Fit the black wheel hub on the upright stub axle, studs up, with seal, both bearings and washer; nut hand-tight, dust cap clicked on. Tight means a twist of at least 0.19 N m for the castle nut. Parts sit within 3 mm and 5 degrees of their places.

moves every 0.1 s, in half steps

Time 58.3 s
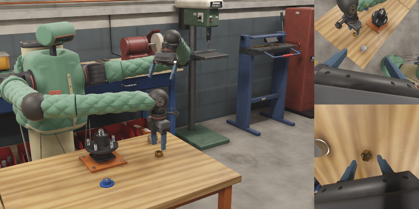C518 R499667613500600500557500418060e373612598 L502604671471581449415501552110e534605815

hold
hold
hold
hold
R497508499500498500500
R497522499500496500500
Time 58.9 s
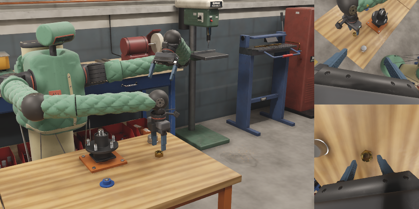C518 R499669612500600500557500418060e373612598 L502604671471581449415501552110e534605815

R496532500500496500500
R496530500499496498500
R496526500
R497516499
R498508501
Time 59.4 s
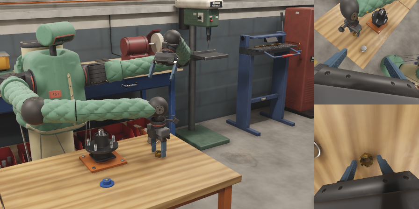C518 R499676612500600500559500419060e373616598 L502604671471581449415501552110e534605815

hold
R496498502
R496498500500500500471
hold
hold
hold
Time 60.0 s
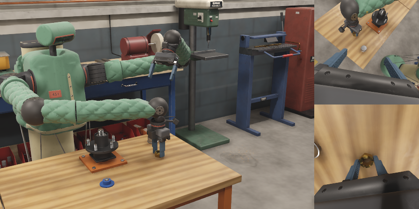C518 R499676612500600500559500419041e373616598 L502604671471581449415501552110e534605815

hold
hold
R498496501500500500495
hold
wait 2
R491472500500498500500
